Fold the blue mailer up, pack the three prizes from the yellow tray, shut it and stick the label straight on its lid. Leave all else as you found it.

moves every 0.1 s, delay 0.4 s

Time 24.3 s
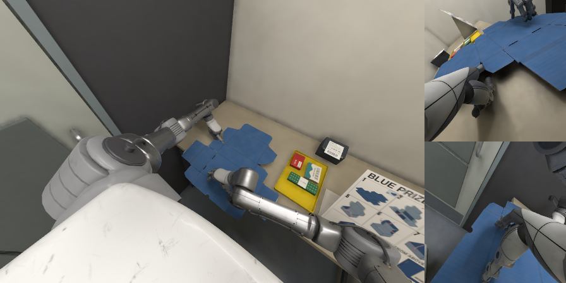C550 R513672323498600501424498565104t509490633i525613635m507612636r489613631e602613252 L508683409496600503424495565000t529409594i529344603m506467582r491473582e462606349 E539550

R529497531500508500500 Li501496495m500498496r499498496
R523500525501506499500
R516506517501504499500 Li502497495m500498496r499498497
R510514510e496500504 Li502497495m501498496r500498497
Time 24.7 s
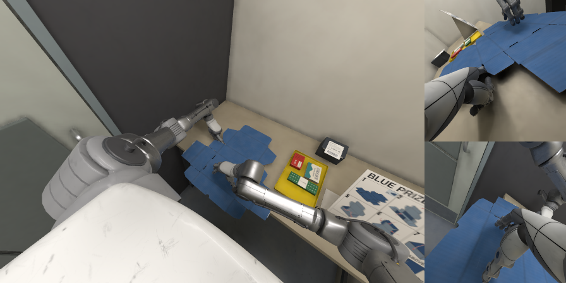C550 R523669333498600501431498572104t509490633i525613635m506613635r489613631e604610254 L507683409496600503424495565000t529409594i528347607m505465580r491471577e462606350 E539550

R506520505e494503502 Li502498497r500498497
R504522503e492506501 Li501501501m501498496r500498497
R502517500500501500500m500500501e493505500 Li500503505r500498497
Rm499500501e496502501 Li499504505m500498496r500498497
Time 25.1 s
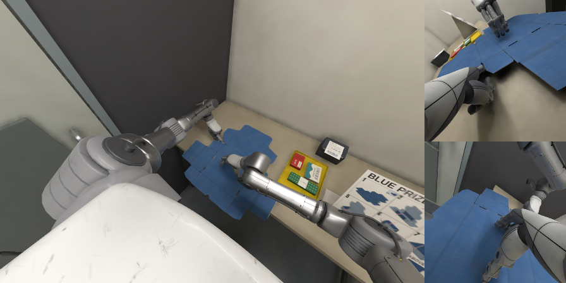C550 R530672341499600501435498576104t509490633i525613635m506613635r489613631e604608256 L507683409496600503424495565000t529409594i530343601m505464578r490468573e461606349 E539550

Li498504505r500498497
Rm498500501 Li498502502m500498497r500497497
Li499500500m500498497
Li500498497m500498497r499497498
